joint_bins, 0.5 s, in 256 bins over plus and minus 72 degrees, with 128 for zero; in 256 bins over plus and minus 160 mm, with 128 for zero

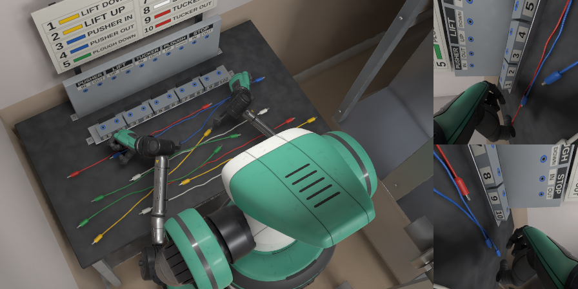R joints 9 14 -21 107 -33 -84 7, 478 -280 62, -2 -67 -74, 100 -4 1, 13, tips 17 27 107, 17 67 108, 6 43 74, -10 40 66, -21 39 60. L joints 11 14 -28 107 -33 -85 8, 479 229 64, 4 66 -75, -100 5 -2, 14, tips 17 -27 107, 17 -67 108, 6 -44 74, -10 -40 66, -21 -39 60. Torso joints 359. Base. Camera -141 326 1492, 31 -26 -91, -51 -86 7

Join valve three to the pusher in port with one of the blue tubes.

129 127 127 121 126 134 133 26 128 128 127 128 126 128 129 128 128 128 128 128 128 128 127 129 128 127 122 127 134 132 26 128 128 127 128 130 128 128 128 129 128 127 128 128 128 127 128 128 128 128
